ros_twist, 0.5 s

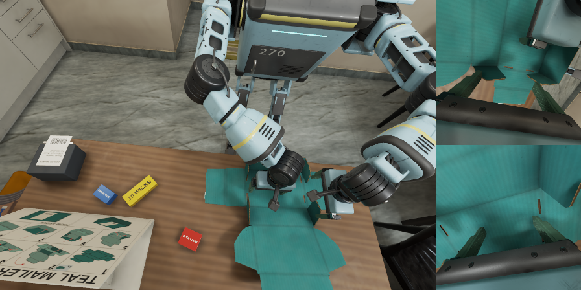R 565 -27 815, 0 0 -100, 4 -100 0, 100. L 590 114 891, -14 0 -99, -99 -6 14, 109. Base. Camera 782 -209 1497, -48 -1 -87, -10 99 4

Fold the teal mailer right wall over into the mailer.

right_twist: {linear: {x: 0.000, y: 0.000, z: 0.000}, angular: {x: 0.00, y: 0.00, z: 0.00}}
right_gripper: {position: 0.100}
left_twist: {linear: {x: -0.065, y: -0.002, z: -0.003}, angular: {x: 0.00, y: 0.01, z: 0.00}}
left_gripper: {position: 0.107}
cmd_vel: {linear: {x: 0.000, y: 0.000}, angular: {z: 0.000}}
